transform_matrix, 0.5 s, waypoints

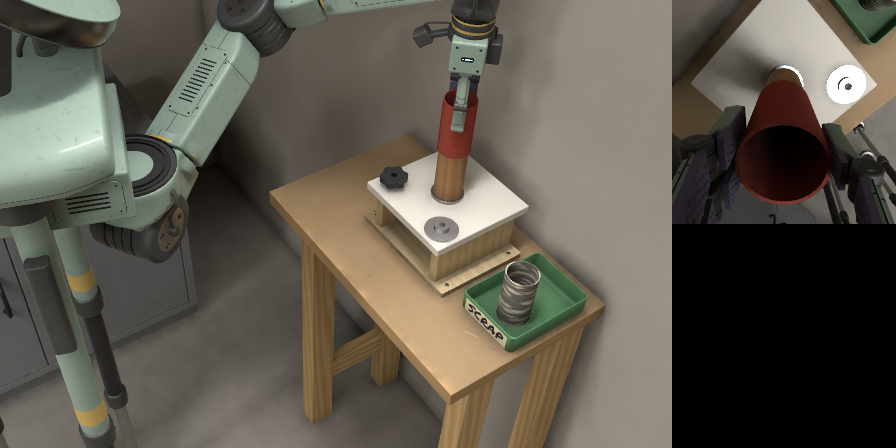R 745 62 1071, 0 0 -100, -44 -90 0, 53. Base. Camera 253 -955 1897, 20 69 -70, 97 -26 2
matrix: 0.898 -0.440 0.000 0.745 -0.440 -0.898 0.000 0.062 0.000 0.000 -1.000 1.071; gripper: 0.053
base: 0.000 0.000 0.000

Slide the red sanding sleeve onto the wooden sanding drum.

matrix: 0.898 -0.439 0.000 0.745 -0.439 -0.898 0.000 0.062 0.000 0.000 -1.000 1.029; gripper: 0.052
